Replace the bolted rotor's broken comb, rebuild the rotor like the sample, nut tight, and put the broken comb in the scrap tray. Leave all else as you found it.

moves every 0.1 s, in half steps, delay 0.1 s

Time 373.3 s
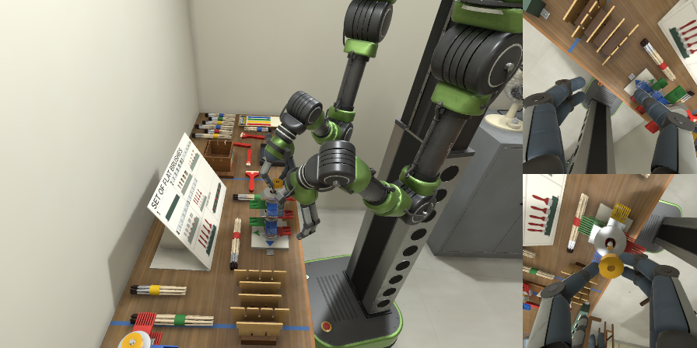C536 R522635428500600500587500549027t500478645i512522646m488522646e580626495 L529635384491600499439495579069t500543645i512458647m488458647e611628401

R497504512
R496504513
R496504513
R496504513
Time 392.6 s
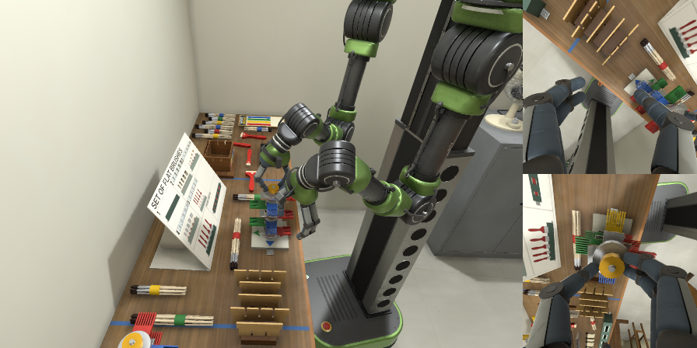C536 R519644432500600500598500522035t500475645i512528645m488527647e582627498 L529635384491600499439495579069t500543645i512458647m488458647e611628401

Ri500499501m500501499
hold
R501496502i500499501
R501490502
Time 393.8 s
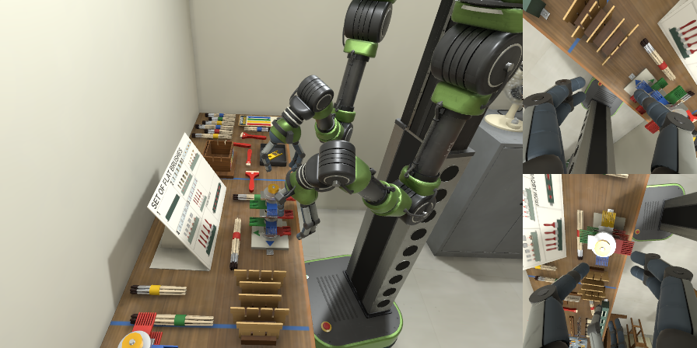C536 R527619433496600497597505525059t500461646i512537647m488538646e579625491 L530635384491600499439495579069t500543645i512458647m488458647e611628401

hold
R505490504
hold
hold
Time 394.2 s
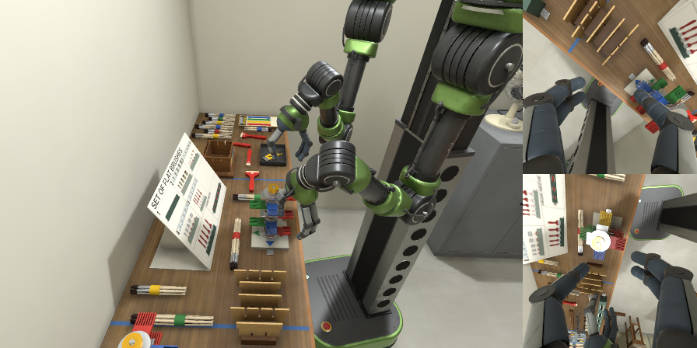C536 R529615434496600497597505525059t500461646i512538647m488538646e578625489 L529635384491600499439495579069t500543645i512458647m488458647e610628401

hold
hold
hold
hold
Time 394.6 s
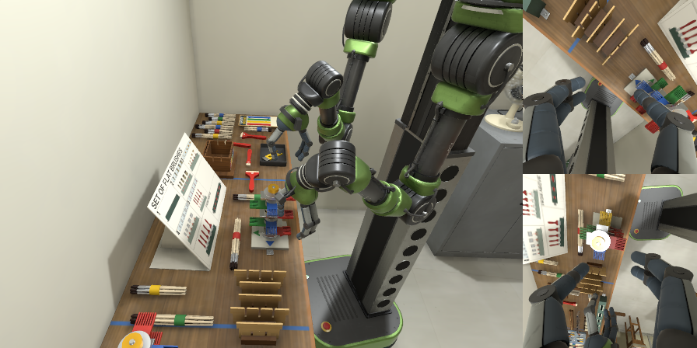C536 R529615434496600497597505525059t500461646i512538647m488538646e578625489 L529635384491600499439495579069t500543645i512458647m488458647e611628401

hold
hold
hold
hold
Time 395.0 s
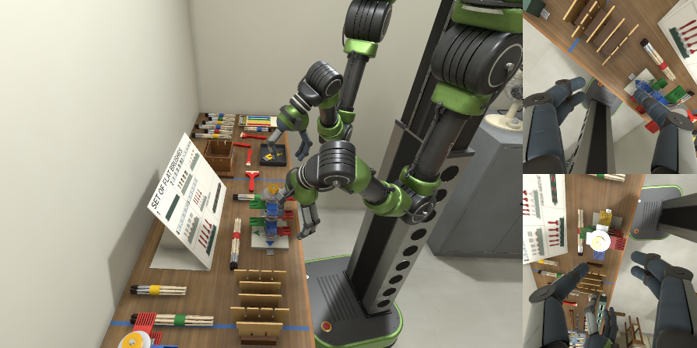C536 R528615434496600497597505525059t500461646i512538647m488538646e578625489 L529635384491600499439495579069t500543645i512458647m488458647e611628401

done
